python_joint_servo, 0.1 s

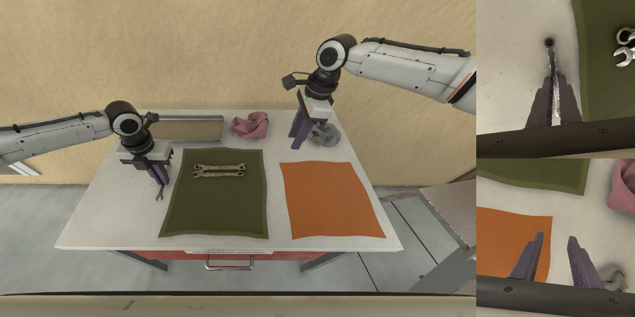R joints 90 33 -95 77 95 -81 -46, 550 -178 912, 0 9 -100, 100 0 0, 41. L joints 75 50 -92 99 78 -78 49, 459 248 813, 0 -1 -100, -3 -100 1, 10. Torso joints 370. Base. Head 0 52. Camera 145 0 1332, 62 0 -79, 0 -100 0
right.servo_j([1.576, 0.582, -1.659, 1.349, 1.659, -1.422, -0.809])
right.gripper.move(0.041)
left.servo_j([1.305, 0.864, -1.604, 1.724, 1.367, -1.361, 0.852])
left.gripper.move(0.010)
torso.move(0.370)
base.move(0.000, 0.000, 0.000)
head.move(0.002, 0.907)

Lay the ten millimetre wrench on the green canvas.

left.servo_j([1.312, 0.866, -1.600, 1.730, 1.372, -1.370, 0.846])
left.gripper.move(0.006)
head.move(0.002, 0.908)
